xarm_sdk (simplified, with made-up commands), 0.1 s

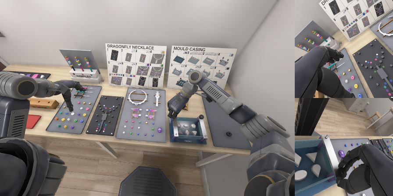R 442 -122 85, 0 0 -100, -70 71 0, 19, tips 15 31 124, 23 64 125, 7 64 125, -10 40 61, -21 40 55. L 404 369 230, 0 0 -100, -100 0 0, 96, tips 15 12 123, 21 -106 124, 4 -106 125, -13 -107 122, -28 -104 102. Base. Camera 109 8 664, 60 5 -80, 9 -100 0
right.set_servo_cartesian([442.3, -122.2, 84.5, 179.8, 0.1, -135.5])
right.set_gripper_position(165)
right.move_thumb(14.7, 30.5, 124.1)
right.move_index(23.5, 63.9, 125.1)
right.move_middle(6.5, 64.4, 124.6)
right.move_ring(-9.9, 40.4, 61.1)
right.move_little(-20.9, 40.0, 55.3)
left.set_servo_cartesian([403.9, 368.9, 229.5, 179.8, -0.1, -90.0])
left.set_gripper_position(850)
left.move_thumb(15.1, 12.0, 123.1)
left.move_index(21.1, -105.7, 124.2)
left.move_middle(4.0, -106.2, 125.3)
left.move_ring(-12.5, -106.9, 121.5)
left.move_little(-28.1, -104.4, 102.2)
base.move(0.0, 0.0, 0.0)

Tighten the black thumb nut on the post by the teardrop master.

right.set_servo_cartesian([442.2, -123.1, 85.1, 179.8, 0.0, -162.0])
right.set_gripper_position(31)
right.move_thumb(16.4, 43.0, 120.4)
right.move_index(22.3, 57.4, 123.4)
right.move_middle(6.5, 58.9, 122.3)
right.move_ring(-10.0, 40.3, 59.6)
right.move_little(-20.9, 39.5, 54.5)
left.set_servo_cartesian([403.4, 368.5, 229.9, 179.8, -0.1, -90.0])
